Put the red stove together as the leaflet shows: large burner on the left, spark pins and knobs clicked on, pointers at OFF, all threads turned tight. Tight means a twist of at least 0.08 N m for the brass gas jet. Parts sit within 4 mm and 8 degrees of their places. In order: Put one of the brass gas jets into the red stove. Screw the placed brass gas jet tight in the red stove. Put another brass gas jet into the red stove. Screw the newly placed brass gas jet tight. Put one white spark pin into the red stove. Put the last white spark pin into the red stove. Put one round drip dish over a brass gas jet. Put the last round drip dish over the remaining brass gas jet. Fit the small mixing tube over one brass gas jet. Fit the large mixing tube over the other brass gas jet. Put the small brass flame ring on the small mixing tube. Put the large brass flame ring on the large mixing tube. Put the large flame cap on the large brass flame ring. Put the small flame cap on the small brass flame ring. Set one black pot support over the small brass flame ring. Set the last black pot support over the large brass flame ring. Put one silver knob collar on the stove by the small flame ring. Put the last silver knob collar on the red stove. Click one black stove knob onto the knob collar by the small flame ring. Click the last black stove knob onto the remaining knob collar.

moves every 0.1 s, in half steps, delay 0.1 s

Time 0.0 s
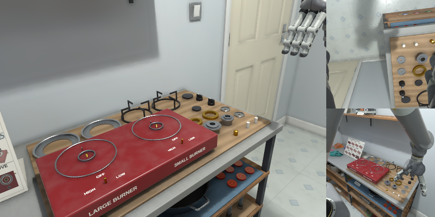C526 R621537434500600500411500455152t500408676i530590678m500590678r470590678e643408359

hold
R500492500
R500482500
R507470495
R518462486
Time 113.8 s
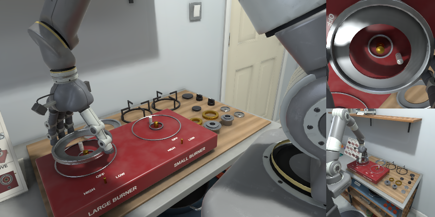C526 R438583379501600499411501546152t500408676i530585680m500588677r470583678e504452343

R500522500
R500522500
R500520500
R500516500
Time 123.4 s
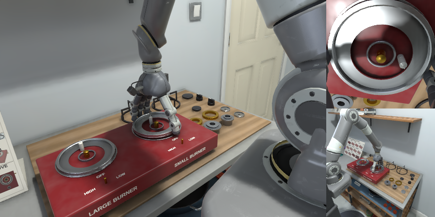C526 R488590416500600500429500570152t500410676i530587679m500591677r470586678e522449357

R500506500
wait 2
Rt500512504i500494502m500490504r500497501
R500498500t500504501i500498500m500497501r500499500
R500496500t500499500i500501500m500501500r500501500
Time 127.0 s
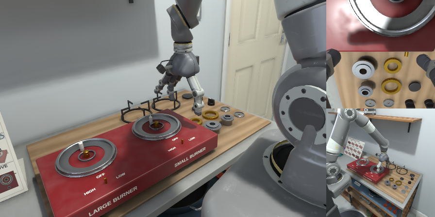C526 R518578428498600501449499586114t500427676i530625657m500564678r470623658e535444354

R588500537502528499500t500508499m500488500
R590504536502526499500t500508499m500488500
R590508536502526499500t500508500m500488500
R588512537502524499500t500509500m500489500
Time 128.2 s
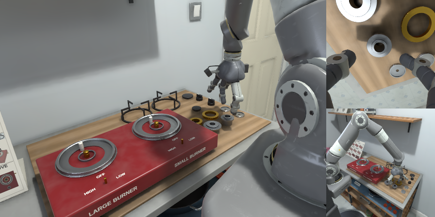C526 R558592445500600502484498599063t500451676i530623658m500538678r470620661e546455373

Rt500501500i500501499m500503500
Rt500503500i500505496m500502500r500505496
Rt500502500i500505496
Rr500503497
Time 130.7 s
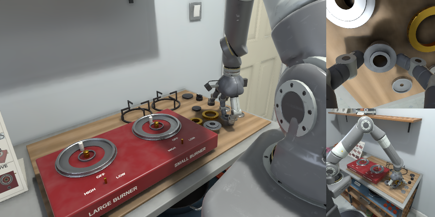C526 R559605445500600503484497599046t500463676i530616664m500533677r470616665e546461379

Ri500492505r500492505
Rt500512497i500494504r500495503
R500498500i500495503r500497502
R502492499i500494503r500495503
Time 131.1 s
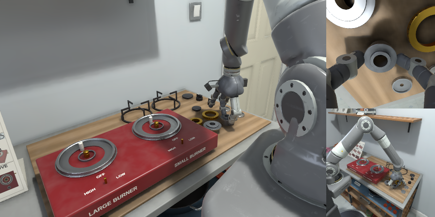C526 R559605445500600503484497599046t500464676i530607670m500533678r470607670e546461379

R500482500
R497464499i500496502r500497502
R494446497i500495502r500498501
R481428490500502500500
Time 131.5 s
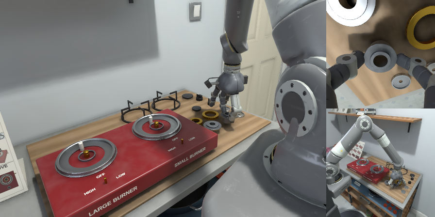C526 R558599445500600503484497599046t500464676i530601673m500533678r470604673e546457375

R464420483500504500500i500495502r500499500
R439426476500504500500i500496502r500499500
R422440469498506501500r500498501
R410456464497508499500r500496502
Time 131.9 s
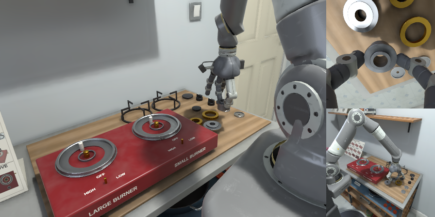C526 R548583440499600504487496599046t500464676i530596676m500533678r470602673e541448362

R404472461497508499500
R399484459500508500500
R400492458500510500500
R401496460498510501500r500498501
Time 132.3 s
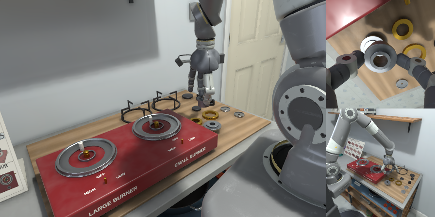C526 R527577432500600503494497600046t500464676i530595676m500533678r470598675e533444353

R401498460498510501500
R401500460500508500500
R407502462500508500500
R419502467498506501500
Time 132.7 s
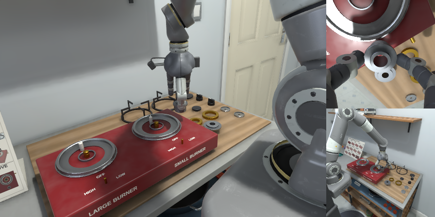C526 R505577423501600503501497600046t500464676i530595676m500533678r470597676e526444348

R431502473499504503500
R446502479
R459500483500502500500
R474502489
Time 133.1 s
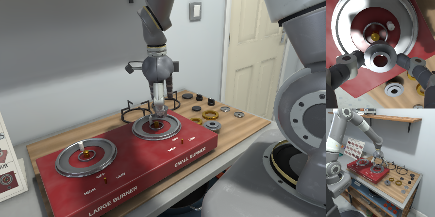C526 R491577417500600503504497600046t500464676i530595676m500533678r470597676e522444346

R487502493
hold
hold
R500500500
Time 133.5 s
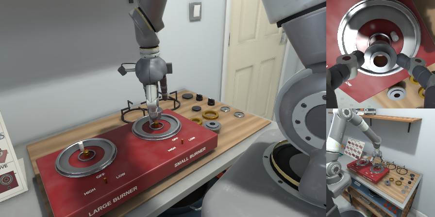C526 R488578416500600503505497600046t500464676i530595676m500533678r470597676e521445346

hold
hold
R500506500
R500516500499500498500
R500522500500500496500
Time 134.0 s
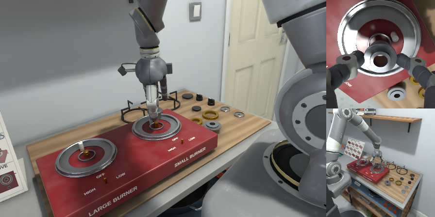C526 R488579416500600502505498600046t500464676i530595676m500533678r470597676e520445347

R500524500
R502524499499500498500
R503522501
R501518502
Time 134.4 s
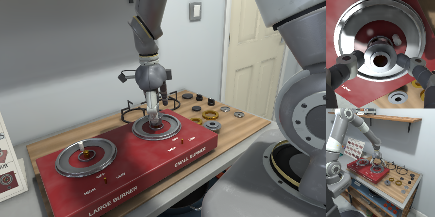C526 R488584416503600502505498600046t500464676i530595676m500533678r470597676e517448350

R500514500
R499508498
R500506500
hold
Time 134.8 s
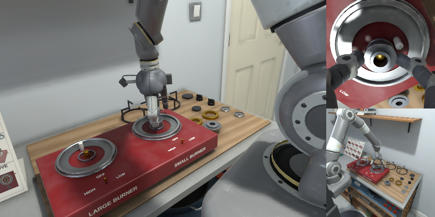C526 R488587416503600502505498600046t500464676i530595676m500533678r470597676e516449351

hold
Rt500509498m500487497
R500498500t500503499m500495499
R500496500t500499500m500501500
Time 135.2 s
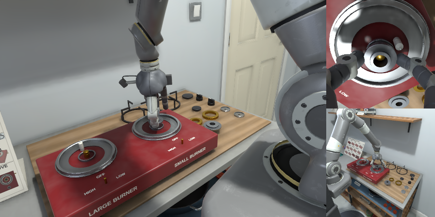C526 R488587416503600502505498600047t500464676i530595676m500534678r470597676e516449351

R500494500t500498500m500502500
R500486500t500497500m500503500
R504476500t500499500m500500499
R522476507500498500500t500495500i500506497m500505500r500505497
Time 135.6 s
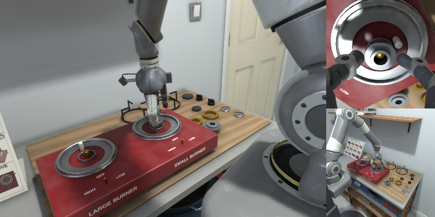C526 R488584416503600502505498600052t500461676i530595676m500536678r470597676e517447349

R543482513500494500500t500487500i500517491m500513500r500516491
R568490520500490500500t500486500i500520489m500514500r500517490
R584494525501488502500i500518488r500516489
R592496528499484503500i500512491m500505500r500511491
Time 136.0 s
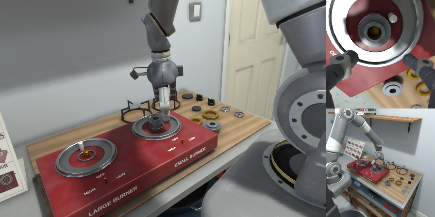C526 R502581420502600503498497600075t500450676i530615666m500549678r470613667e525445350

R594498527498482501500r500511491
R592502528500482500500
R589506527500482500500r500505496
R588512525500484500500r500502498
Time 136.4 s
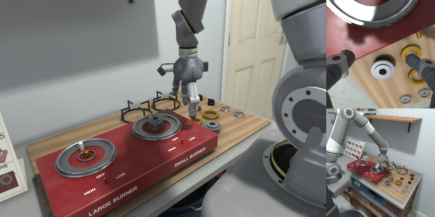C526 R523582426500600502483498599079t500448676i530616664m500550678r470623658e533444354

R581518525500486500500i500505496
R567526519500490500500r500501499
R551532514500494500500i500505496
R532534510500496500500i500505496
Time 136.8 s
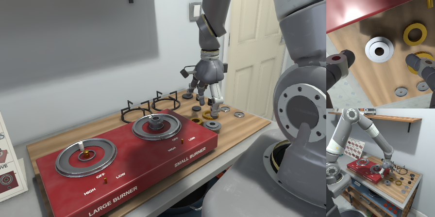C526 R538587430500600502475498597080t500448676i530620661m500550678r470624657e539447360

R517532507i500504496
R506522503
R503512501i500504497
Ri500503497
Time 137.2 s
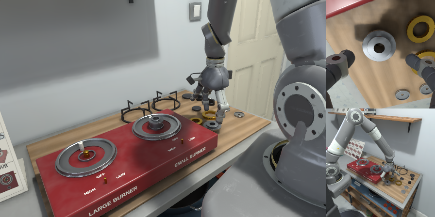C526 R540593431500600502474498597080t500448676i530621660m500550678r470625657e539450364

Ri500504496
Ri500502498
Ri500501499
R500502500
R500510500
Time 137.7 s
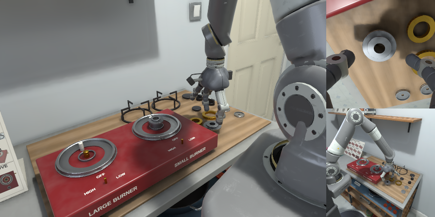C526 R540593431500600502475498597080t500448676i530625657m500550678r470625657e539450364

R500520500
R501534502
R503544501
R503540501
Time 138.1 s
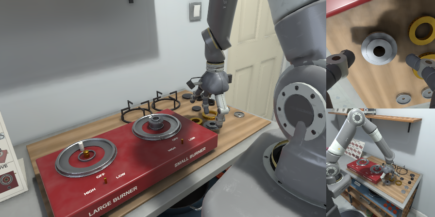C526 R540599431500600502474498597080t500448676i530625657m500550678r470625657e539453369

R502530499t500501500m500499500
R500518500t500504500i500499501m500494500r500498502
R500510500t500503500i500501500m500497500r500500501
Rt500505500i500498502m500493500r500498502
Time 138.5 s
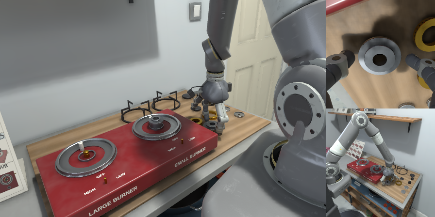C526 R541605432500600502475498597076t500449676i530624657m500548678r470624657e539455372

R499500498t500501500i500500499m500501500r500501499
Rt500504500m500496500
Rt500510500m500495500
Ri500504496m500495500r500503497
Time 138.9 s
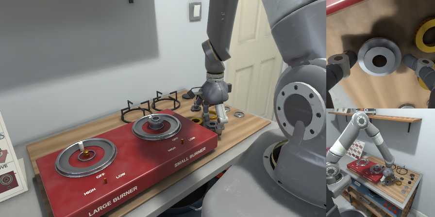C526 R541605431500600502475498597070t500452676i530620661m500545678r470622660e539455372

Rt500500501m500495500
Rt500501500i500505496
Rt500505499i500502498m500488498r500500499
Rt500511498i500498502m500483497r500496503
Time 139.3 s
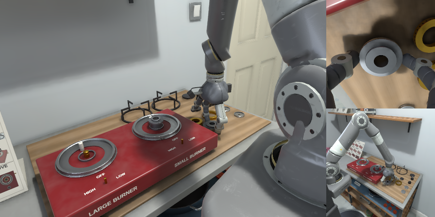C526 R541605431500600502475498597064t500455676i530621661m500542678r470621660e539455372

Rt500512497i500493506m500482496r500493505
Rt500514497i500492506m500481496r500494505
Ri500492506r500496503
Ri500494504r500498501
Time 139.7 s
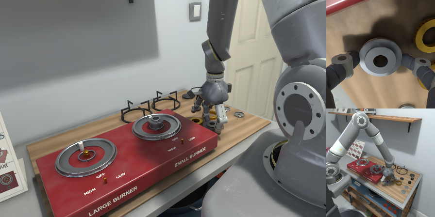C526 R541605431500600502475498597061t500457676i530614666m500541678r470610669e539455372

Ri500495504r500498501
hold
R500498500i500496502r500495503
R500492500
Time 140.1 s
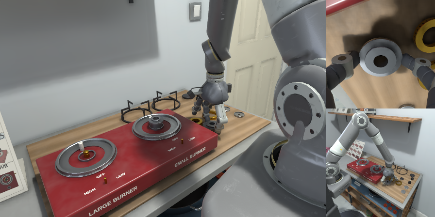C526 R541605431500600502475498597061t500457676i530607671m500541678r470608670e539455372

R500482500500498500500
R499466498i500496502r500496502
R495452496500498500500i500494503
R481434490500496500500
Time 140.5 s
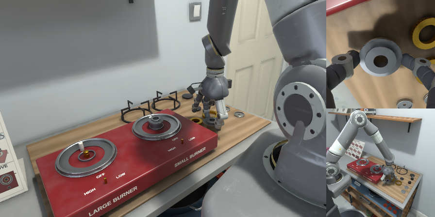C526 R540598431499600502473498596061t500457676i530602673m500541678r470602673e539452367

R468424483500494500500i500495502r500497501
R449430473500490500500i500496502r500497501
R434442465500486500500
R422454460499482498500i500497501r500496502
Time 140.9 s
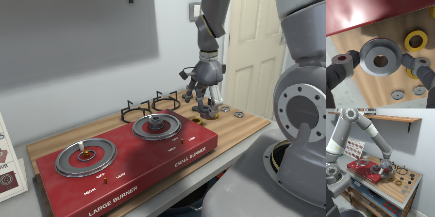C526 R529583426499600503466497594061t500457676i530597676m500541678r470599675e538444354

R416466457497480499500
R413476456498478501500
R411482457500474500500
R411490452500474500500
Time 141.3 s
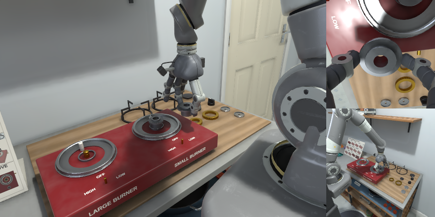C526 R510577416499600503450497587061t500457676i530595676m500541678r470596676e535440345

R409494453498474501500
R412496454498472501500
R410498455498470501500
R409500453500472500500
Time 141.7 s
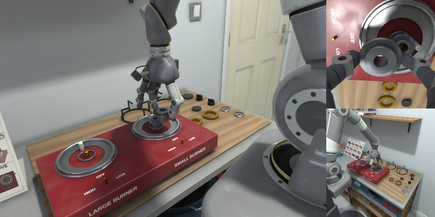C526 R490576405499600502432498574061t500457676i530595676m500541678r470595676e530440342

R409500453500472500500
R410500455499472503500
R412498454499474503500
R412500454500474500500
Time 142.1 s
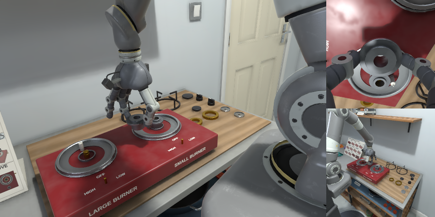C526 R470576395498600501419498558060t500457676i530595676m500541678r470595676e524442341

R409500453500476500500
R412500454499478503500
R418500458499480503500
R430500463500484500500
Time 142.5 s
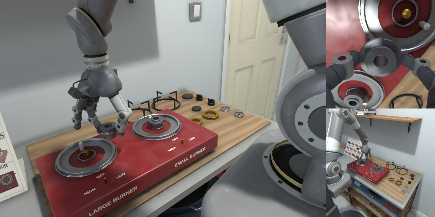C526 R451576385498600501410498543060t500457676i530595676m500541678r470595676e516445341

R440502469500490500500
R453502475501492502500
R464500483501494502500
R478500489
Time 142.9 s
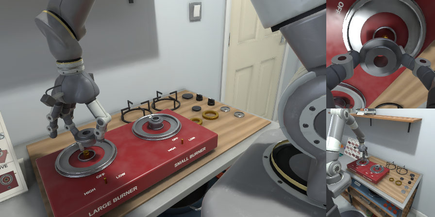C526 R439576379498600501407498536060t500457676i530595676m500541678r470595676e510447341

R487502493498498501500
hold
hold
hold
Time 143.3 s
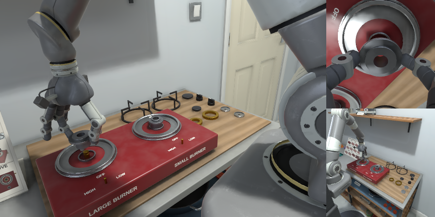C526 R438577378498600501407498536060t500457676i530595676m500541678r470595676e509448341

hold
R500508500502500499500
R502516499
R502524499503500501500
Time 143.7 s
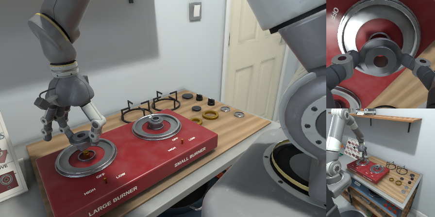C526 R438579378498600501407498536060t500457676i530595676m500541678r470595676e508449341

R502528499503500501500
R502528499
R500524500
R500520500
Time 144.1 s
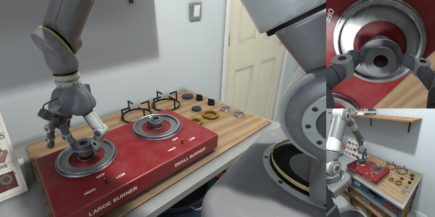C526 R438585378498600502407497536060t500457676i530595676m500541678r470595676e506450342

R500516500
R500510500
R500504500
hold
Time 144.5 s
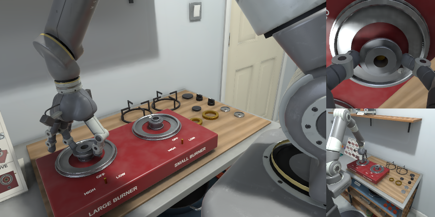C526 R438587378498600502407497536060t500457676i530595676m500541678r470595676e504451343

hold
Rt500506499m500490498
R500498500t500500501m500499500
Rt500498500m500501500
R500494500t500497500m500502500
R500484500t500496500m500503500
R501472502t500500499m500501500
